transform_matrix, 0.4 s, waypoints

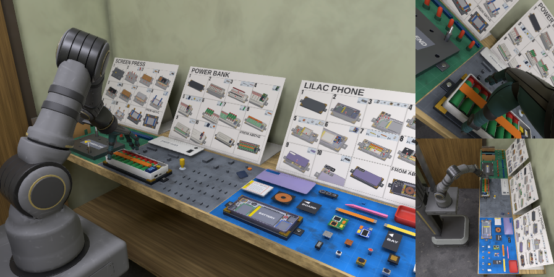R 454 255 45, 1 4 -100, 100 -3 0, 81, tips 13 -11 103, 18 89 104, 3 94 105. Base. Camera -184 -594 494, 74 57 -37, 60 -80 -2
matrix: 0.032 0.999 0.006 0.454 0.998 -0.032 0.045 0.255 0.045 0.004 -0.999 0.045; gripper: 0.081; thumb: 0.013 -0.011 0.103; index: 0.018 0.089 0.104; middle: 0.003 0.094 0.105
base: 0.000 0.000 0.000

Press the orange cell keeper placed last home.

matrix: 0.012 0.986 0.165 0.501 1.000 -0.013 0.001 0.254 0.003 0.165 -0.986 0.057; index: 0.018 0.090 0.104; middle: 0.003 0.090 0.105
